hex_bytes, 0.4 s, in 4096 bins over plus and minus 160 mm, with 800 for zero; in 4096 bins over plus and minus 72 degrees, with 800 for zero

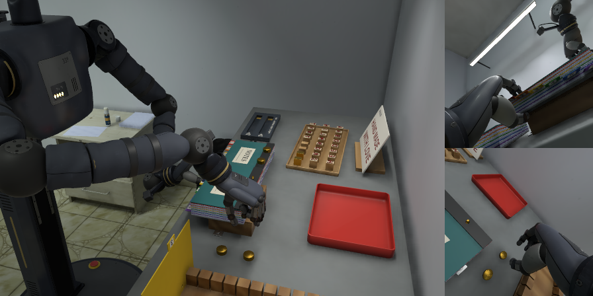R 44 546 720, 0 100 0, 100 0 -4, 20, tips 15 23 124, 15 71 126, 7 43 74, -10 40 66, -22 39 59. L -28 584 992, 94 17 -30, -16 99 4, 40, tips 15 -18 125, 24 -73 125, 7 -73 125, -11 -43 56, -23 -42 51. Base. Camera 1433, -1 45 89, 100 2 0

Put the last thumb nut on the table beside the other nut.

8037F575F800800800CAB8008008008008008008008008008008008008008008008008008008008008007A980083E7F48027BC8018027AA80280381E82F80481A837800800800
